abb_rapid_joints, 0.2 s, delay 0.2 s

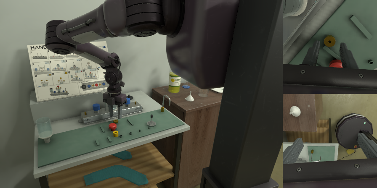R joints 153 58 -147 115 -78 26 -151, 420 -332 363, -1 0 -100, -96 -26 1, 110. L joints 70 48 -102 91 -64 -13 89, 450 244 54, 0 0 -100, -68 -73 0, 40. Torso joints 840. Camera -404 382 531, 88 -28 -39, -31 -95 1
T_ROB_R: MoveAbsJ [152.6,57.6,-147.1,115.0,-78.2,26.3,-150.9], vmax, fine, tool0;
T_ROB_R: g_MoveTo 110.0;
T_ROB_L: MoveAbsJ [70.4,47.6,-101.7,90.7,-63.7,-13.5,88.6], vmax, fine, tool0;
T_ROB_L: g_MoveTo 39.9;
Set_torso [840.2];

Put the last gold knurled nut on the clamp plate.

T_ROB_R: MoveAbsJ [152.5,57.6,-147.1,115.0,-78.2,26.3,-150.9], vmax, fine, tool0;
T_ROB_L: MoveAbsJ [69.6,47.2,-101.9,89.7,-62.7,-13.7,87.6], vmax, fine, tool0;
